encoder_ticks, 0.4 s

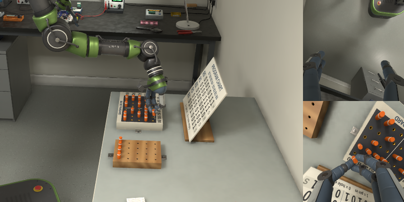R joints 10 16 68 -39 -71 -103, 561 -375 84, 0 0 -100, -21 98 0, 0, tips 0 -6 143, 12 13 146, -12 0 142. L joints 41 33 51 -27 -113 -45, 442 593 138, 0 0 -100, -100 0 0, 126, tips 0 75 145, 12 -74 147, -12 -74 147. Torso joints 845. Base. Camera -85 -1660 895, 39 79 -47, 91 -41 5
2166,2225,2819,1603,1245,876,0,0,-6,143,12,13,146,-12,0,142,2513,2418,2623,1739,762,1537,126,0,75,145,12,-74,147,-12,-74,147,845,0,0,2048

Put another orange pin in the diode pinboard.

2161,2214,2814,1599,1253,891,0,0,11,133,12,-12,134,-12,-7,138,2513,2418,2623,1739,762,1537,126,0,75,145,12,-74,147,-12,-74,147,845,0,0,2048
